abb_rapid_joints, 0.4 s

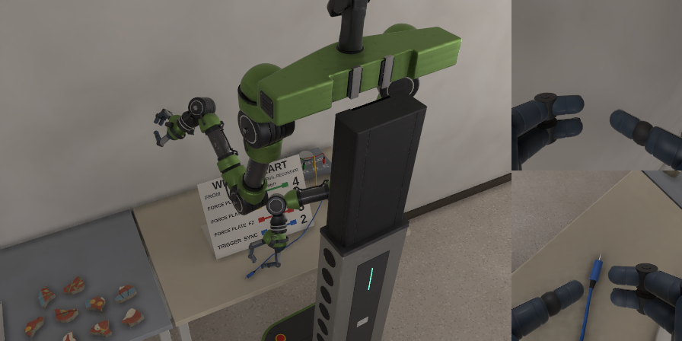R joints -66 -1 79 37 -81 2, 155 232 48, -9 72 -69, 74 51 44, 22, tips 0 -20 129, 12 18 130, -12 19 131. L joints 5 12 120 -42 -101 -27, 622 389 432, 83 43 -35, -55 55 -63, 22, tips 0 20 129, 12 -19 131, -12 -19 130. Torso joints 755. Base. Camera -890 757 1487, 68 -35 -65, -48 -88 -3
T_ROB_R: MoveAbsJ [-66.0,-0.9,78.7,36.6,-81.0,1.5], vmax, fine, tool0;
T_ROB_R: g_MoveTo 21.8;
T_ROB_R: Set_thumb [0.0,-20.1,129.4];
T_ROB_R: Set_index [11.5,18.5,130.2];
T_ROB_R: Set_middle [-11.5,19.1,130.6];
T_ROB_L: MoveAbsJ [4.7,11.6,119.9,-41.8,-101.0,-26.8], vmax, fine, tool0;
T_ROB_L: g_MoveTo 22.5;
T_ROB_L: Set_thumb [0.0,20.2,129.4];
T_ROB_L: Set_index [11.5,-19.5,130.6];
T_ROB_L: Set_middle [-11.5,-19.4,130.3];
Set_torso [755.4];
Set_base [0.0,0.0,0.0];

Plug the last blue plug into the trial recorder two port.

T_ROB_R: MoveAbsJ [-66.2,1.2,74.8,38.3,-79.7,1.4], vmax, fine, tool0;
T_ROB_R: g_MoveTo 21.5;
T_ROB_R: Set_thumb [0.0,-19.8,129.5];
T_ROB_R: Set_index [11.5,18.2,129.6];
T_ROB_R: Set_middle [-11.5,18.9,130.4];
T_ROB_L: MoveAbsJ [4.8,11.6,119.9,-41.7,-101.0,-26.8], vmax, fine, tool0;
T_ROB_L: g_MoveTo 22.3;
T_ROB_L: Set_thumb [0.0,21.0,129.6];
T_ROB_L: Set_index [11.5,-19.5,130.7];
T_ROB_L: Set_middle [-11.5,-20.1,130.2];
Set_base [0.1,0.0,0.0];
